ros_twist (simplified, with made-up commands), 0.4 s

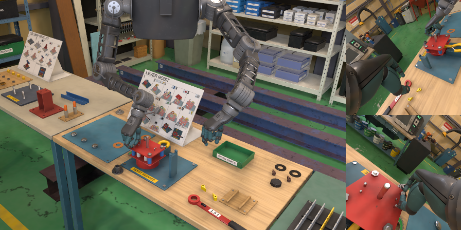R 495 -156 86, 1 2 -100, 79 -61 0, 4, tips 19 34 107, 18 62 108, 7 45 63, -10 43 56. L 667 166 215, -1 0 -100, -32 95 1, 17, tips 15 -25 125, 15 -70 125, 6 -43 74, -10 -40 66. Base. Camera 1833 -68 947, -88 6 -46, 6 100 2

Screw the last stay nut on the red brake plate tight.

right_twist: {linear: {x: 0.000, y: -0.003, z: -0.002}, angular: {x: -0.03, y: 0.00, z: 0.16}}
right_gripper: {position: 0.002}
right_thumb: {thumb_x: -0.001, thumb_y: -0.043, thumb_z: 0.021}
right_index: {index_x: -0.010, index_y: 0.044, index_z: 0.026}
right_middle: {middle_x: 0.000, middle_y: 0.000, middle_z: 0.000}
right_ring: {ring_x: 0.000, ring_y: 0.000, ring_z: 0.000}
left_twist: {linear: {x: 0.000, y: 0.000, z: 0.000}, angular: {x: 0.00, y: 0.00, z: 0.00}}
left_gripper: {position: 0.017}
left_thumb: {thumb_x: 0.000, thumb_y: 0.000, thumb_z: 0.000}
left_index: {index_x: 0.000, index_y: 0.000, index_z: 0.000}
left_middle: {middle_x: 0.000, middle_y: 0.000, middle_z: 0.000}
left_ring: {ring_x: 0.000, ring_y: 0.000, ring_z: 0.000}
cmd_vel: {linear: {x: 0.000, y: 0.000}, angular: {z: 0.000}}
